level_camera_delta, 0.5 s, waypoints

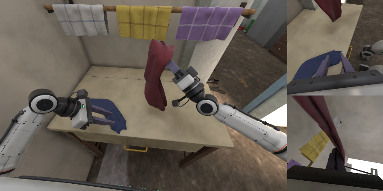R 53 188 387, -63 -42 65, -39 -54 -74, 5. L -159 461 258, 52 82 23, 41 0 -91, 44. Base. Head 6 49. Camera 1339, 0 75 66, 100 0 0

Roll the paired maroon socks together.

R501501501479487523499 B500500500
